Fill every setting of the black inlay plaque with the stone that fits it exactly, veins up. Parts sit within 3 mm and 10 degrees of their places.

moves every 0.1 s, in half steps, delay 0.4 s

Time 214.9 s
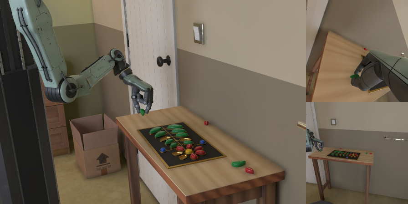C517 R478633660495598478598500479005t521538649i521572651m508553582r487550573e407589601

R485508511449458488500
R485508511452456485500
R486512509453458481500
R485518505456460477500
R485520503460462478500
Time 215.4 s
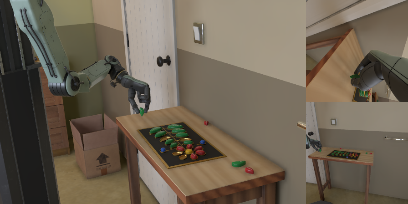C517 R477634662509578438599500515005t521538649i521572651m508553582r487550573e407586611

R487522501466466478500
R492518500475474482500
R496512499486484489500
R498508500493492494500
R498508500
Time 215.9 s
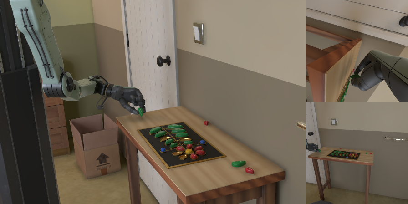C517 R474636664552534422583500556005t521538649i521572651m508553582r487550573e401587610

R500510500
R500514500
R500516498
R500512500
R500508500
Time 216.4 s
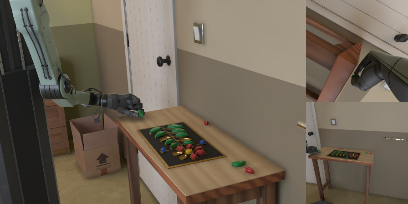C517 R474638664566518427574501567005t521538649i521572651m508553582r487550573e399588608

hold
hold
hold
Rt500503499i500497499
Rt501500500i500499500
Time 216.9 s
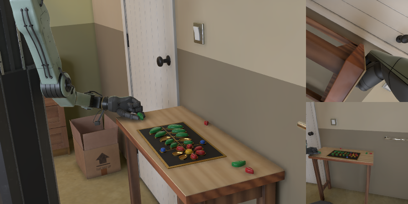C517 R474642664566518427574501567005t521538649i521572651m508553582r487550573e399587610

Rt500499500i500501500
hold
Rt500499500i500501500
Rt500499500i500501500
Rt500495500i499506500
Rt500493500i499509499m500500503r500499503
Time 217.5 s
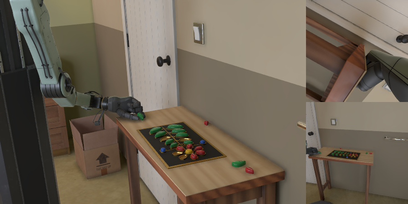C517 R474642664566518427574501567007t521537649i521573651m508553582r487550573e399587610

Rt499494500i499507499r500499505
Rt499498500r500499505
Rt499501500m499500503r500500504
hold
Rm500500503
